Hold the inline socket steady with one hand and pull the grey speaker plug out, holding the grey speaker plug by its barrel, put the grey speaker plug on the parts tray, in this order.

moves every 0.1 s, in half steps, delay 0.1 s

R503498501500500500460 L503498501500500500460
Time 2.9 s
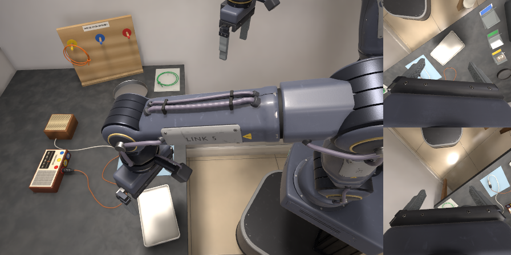C552 R528607408500600500443500418110e606551412 L475630309500600500443500418110e551552298

R496504495502498504460 L501500508500498500460
R484512485503496507460 L498504519499496498460
R469526470508492512500 L492508535497492497460
R449540455513486518500 L485514553496490495460
R436550446513484525460 L481520568497486493460
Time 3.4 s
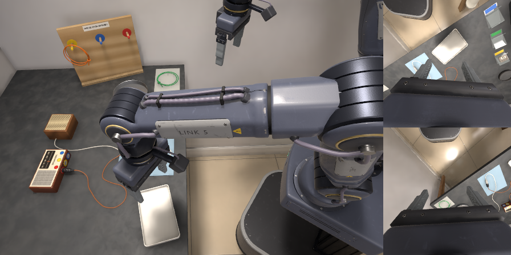C552 R523611404494600504447500415090e605551411 L474631314502600499447500415069e548553299

R428554438516482530460 L476524581496482491473
R424556436515480533466 L474526587496480491500
R424556436512480532500 L475526586495480489500
R424558434512480532500 L475526590495480489500
R423558436512480532500 L473526591496480491500
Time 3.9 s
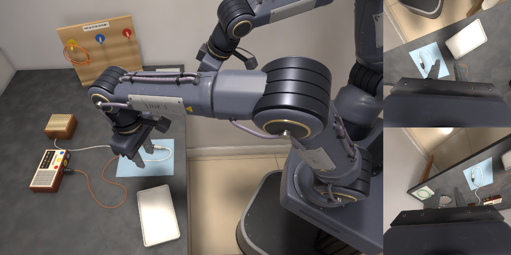C552 R500628386464592514464500407035e595556398 L466639338513599495464500407034e529563313

R422558435511480534500 L473526591496480491500
R424558436509482535500 L474526589498480490500
R425560437507482534500 L477532585498482490500
R423564443505482531500 L481542579499482492500
R428570458504486524500 L489554562499486494500
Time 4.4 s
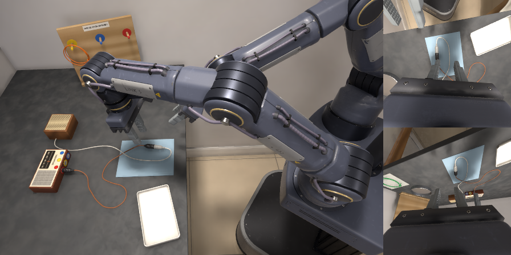C552 R479644369437577513480500402035e585567382 L459648361523597495481500402034e515578330

R436574474502490519500 L499562540500492496500
R451562489501494511500 L506554517501496497500
R466548498 L509538505
R484524503 L507520501
R497508503
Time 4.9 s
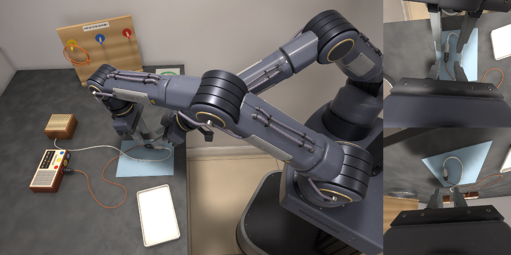C552 R467659365431571511485500401035e575580376 L459661367526597496485500401034e512585334

hold
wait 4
R504498500 L504496500
hold
R504496500501500502500 L504496500
hold
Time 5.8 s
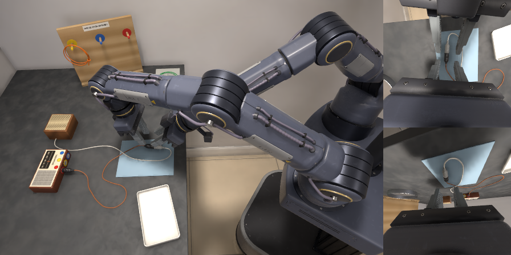C552 R467659366430571511485500401035e575580375 L459660367526597496485500401034e512584334

hold
R501506502 L505512502
R501518502 L508528503500498500500
R502532504498498501500 L509542500
R502538504 L509546500
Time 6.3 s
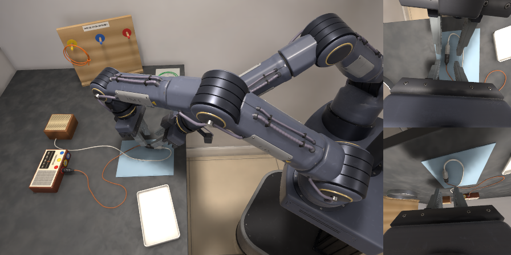C552 R467662366430571511485500401035e574582374 L460665367526597496486500401034e511585334

R502534504 L507540501
R500530500 L504528500499498503466
R500522500 L502514499
R501516502 L503502501500500500500
R501508502
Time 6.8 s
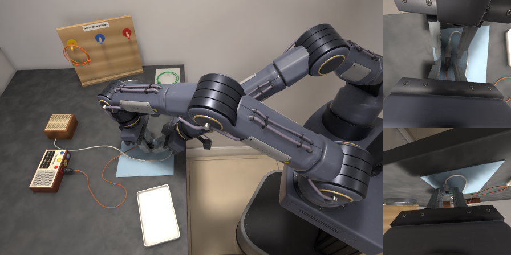C552 R467671366430571510486500401035e572586372 L461673367525597496487500401017e510587334

hold
hold
R502496499500500500466
hold
R503498501
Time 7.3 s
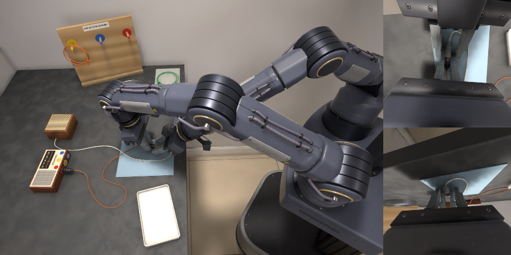C552 R466671366430571510486500401035e572586372 L461673367526597496486500401014e510587334

hold
hold
hold
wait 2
R511498499
R519498498
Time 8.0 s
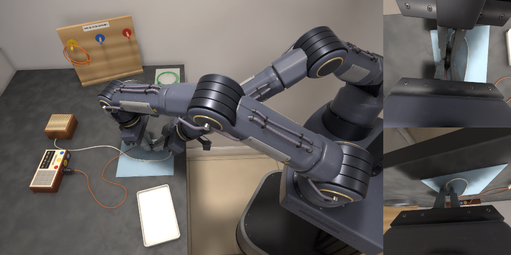C552 R467672366430571510486500401013e572586372 L461673367526596496486500401014e510587334

R524498496
R529498496
R529496496
R523492498
R517484499
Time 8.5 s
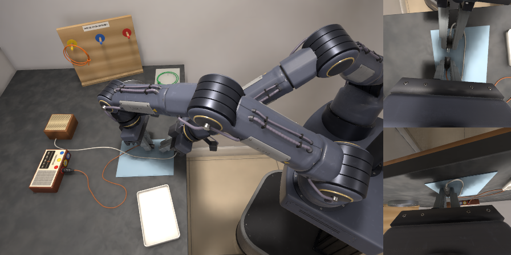C552 R472671365430571510486499401013e576583369 L461673367526597496486500401014e510587334

R511476499 L502498499500500500514
R504482500
R503494501
hold
hold
